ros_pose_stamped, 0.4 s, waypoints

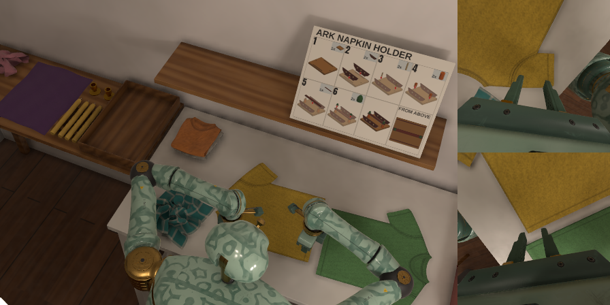R 485 -139 77, 5 4 -100, 99 -15 4, 31. L 424 96 65, 4 -3 -100, -95 -32 -3, 41. Base. Camera -420 -244 1648, 57 24 -78, 40 -92 1
right_pose: {position: {x: 0.4851, y: -0.1387, z: 0.0768}, orientation: {x: 0.758, y: 0.652, z: 0.032, w: 0.000}}
right_gripper: {position: 0.0312}
left_pose: {position: {x: 0.4240, y: 0.0960, z: 0.0652}, orientation: {x: 0.813, y: -0.582, z: 0.028, w: 0.001}}
left_gripper: {position: 0.0411}
base: {forward: 0.0000, left: 0.0000, turn_left: 0.000}

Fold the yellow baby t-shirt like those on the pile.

right_pose: {position: {x: 0.4887, y: -0.1393, z: 0.0459}, orientation: {x: 0.676, y: 0.737, z: 0.000, w: 0.001}}
right_gripper: {position: 0.0252}
left_pose: {position: {x: 0.3909, y: 0.0921, z: 0.0469}, orientation: {x: 0.742, y: -0.670, z: 0.000, w: 0.004}}
left_gripper: {position: 0.0351}
base: {forward: 0.0000, left: -0.0001, turn_left: 0.000}
